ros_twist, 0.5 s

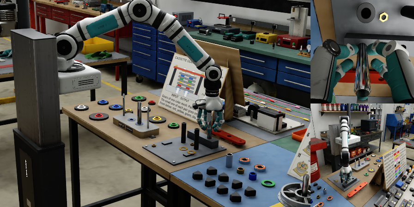R 539 -411 87, 0 0 -100, 78 63 0, 34, tips 0 -25 147, 23 -8 147, 14 20 147, -14 20 147, -24 -8 147. Base. Camera -803 -1834 817, 56 77 -31, 81 -59 2

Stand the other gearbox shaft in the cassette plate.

twist: {linear: {x: -0.001, y: 0.001, z: 0.000}, angular: {x: 0.00, y: 0.00, z: 0.00}}
gripper: {position: 0.015}
thumb: {thumb_x: 0.000, thumb_y: 0.020, thumb_z: 0.000}
index: {index_x: -0.019, index_y: 0.006, index_z: 0.000}
middle: {middle_x: -0.011, middle_y: -0.016, middle_z: 0.000}
ring: {ring_x: 0.011, ring_y: -0.016, ring_z: 0.000}
little: {little_x: 0.019, little_y: 0.006, little_z: 0.000}
cmd_vel: {linear: {x: 0.000, y: 0.000}, angular: {z: 0.000}}
